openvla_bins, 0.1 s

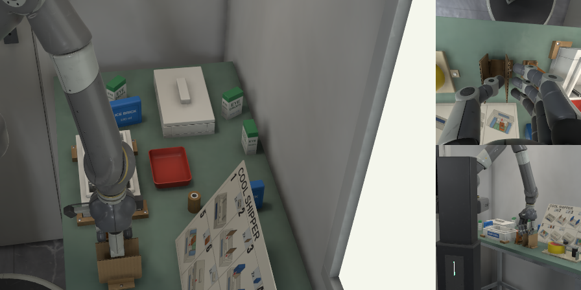R -233 217 1650, -6 65 75, -19 -75 64, 13, tips 0 -20 176, 30 17 178, 0 17 178, -30 17 178. Base. Camera 1394, 4 -72 -69

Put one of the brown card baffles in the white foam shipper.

128 128 128 128 128 128 11 128 133 128 128 123 128 128 123 128 128 123 128 128 128 128
